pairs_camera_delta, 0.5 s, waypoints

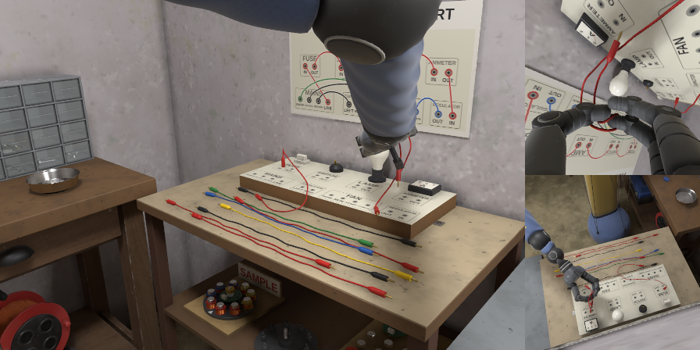R 309 -86 1157, 25 4 97, -92 33 22, 0, tips 0 -14 159, 15 2 160, -15 3 161. Base. Camera 496, -4 -95 -32

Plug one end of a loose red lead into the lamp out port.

position x=+13 y=-15 z=+14 rotation rx=+13.0 ry=+10.2 rz=+16.0 thumb thumb_x=+0 thumb_y=+0 thumb_z=+0 index index_x=+0 index_y=+1 index_z=+0 middle middle_x=+0 middle_y=+0 middle_z=+0
